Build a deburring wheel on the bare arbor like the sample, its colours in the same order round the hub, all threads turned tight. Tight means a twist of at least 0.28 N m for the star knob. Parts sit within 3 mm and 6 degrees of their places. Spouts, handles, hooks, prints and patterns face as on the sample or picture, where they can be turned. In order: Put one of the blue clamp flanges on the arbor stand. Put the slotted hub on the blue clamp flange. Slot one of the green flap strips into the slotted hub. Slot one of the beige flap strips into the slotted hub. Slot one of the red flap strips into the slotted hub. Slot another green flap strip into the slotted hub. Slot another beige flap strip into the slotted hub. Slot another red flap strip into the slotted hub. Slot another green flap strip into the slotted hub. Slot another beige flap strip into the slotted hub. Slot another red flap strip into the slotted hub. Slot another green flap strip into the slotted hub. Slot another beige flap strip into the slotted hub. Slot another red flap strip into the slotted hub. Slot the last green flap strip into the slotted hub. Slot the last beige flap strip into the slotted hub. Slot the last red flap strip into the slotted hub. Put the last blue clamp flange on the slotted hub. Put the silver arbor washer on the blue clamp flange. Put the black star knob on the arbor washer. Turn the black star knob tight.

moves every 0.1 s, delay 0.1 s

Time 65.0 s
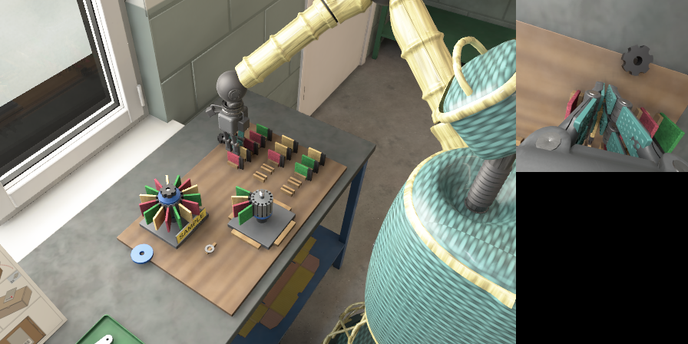C547 R481751514499600501556500583006e580627532

R500483499500499500500
R501468493500496500500e512488497
R502455484500491500500e516484495
R505448468501482500500e517481492
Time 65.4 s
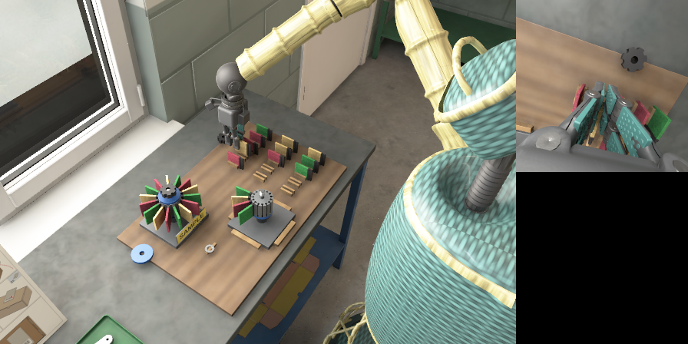C547 R481741512499600501553500585006e583624531

R507448452501472499500e515481491
R508451444500467499500e511484490
R509457440499465499500e507487491
R510472439499464499500e499493493
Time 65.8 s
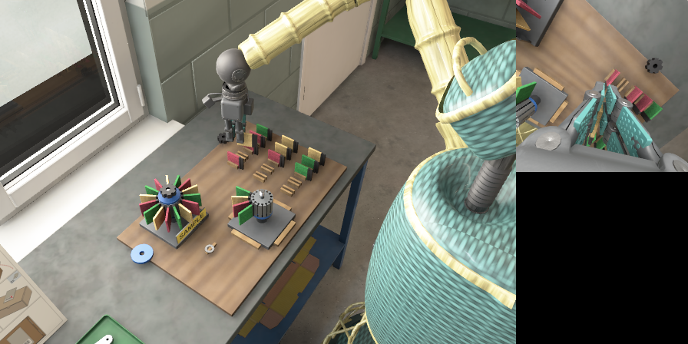C547 R484720492499600502514498599006e590616527

R510486439500463499500e490498494
R509497439500463499500e484502494
R510500439499463499500e481503493
R510501439499464499500e478504492
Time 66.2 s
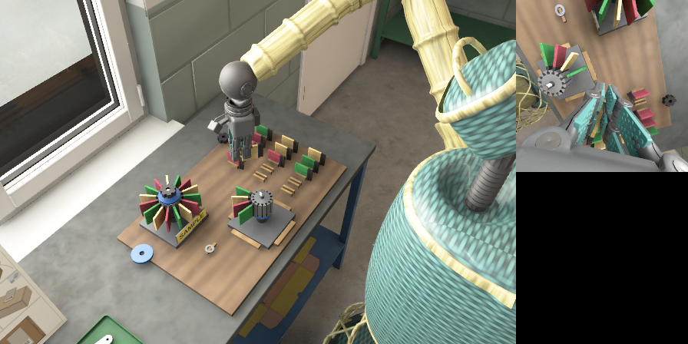C547 R489714466499600502461498592006e587614524

R510501439499464500500e475504490
R509501439499464500500e473504489
R509501442499466500500e471505487
R507506453500472499500e473507488
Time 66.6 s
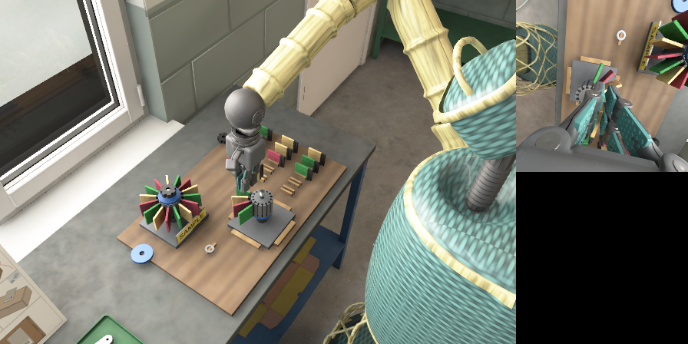C547 R493714440499600502420498559006e577614519

R505511467500480499500
R503513482499489500500
R501511493
R500508499
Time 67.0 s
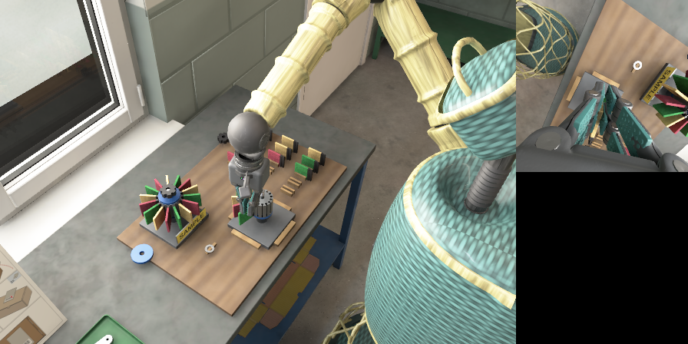C547 R496718428499600502407499537006e568617514

R500506500
hold
hold
R500500500
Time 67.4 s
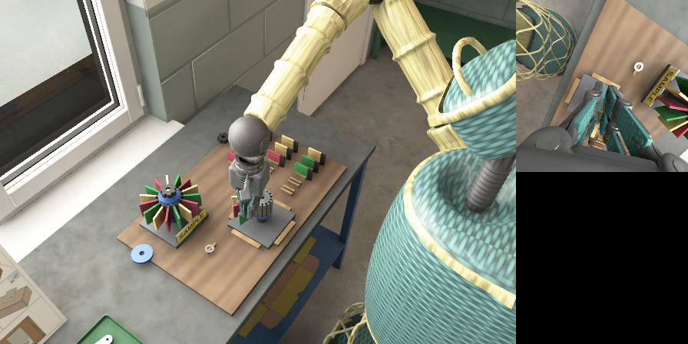C547 R496720428499600501407499538006e567617514

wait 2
R500502499
R499504497499500500500
R498505497
R498505498
